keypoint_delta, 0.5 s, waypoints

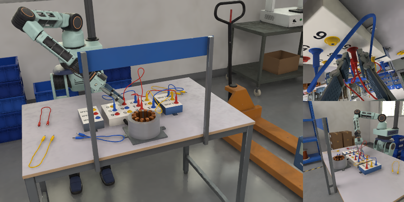R -188 671 1522, 74 67 -4, 5 0 100, 20. Base. Camera 1546, -1 41 91, 100 3 0

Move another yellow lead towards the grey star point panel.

R460459503499499496500499505 B500500500
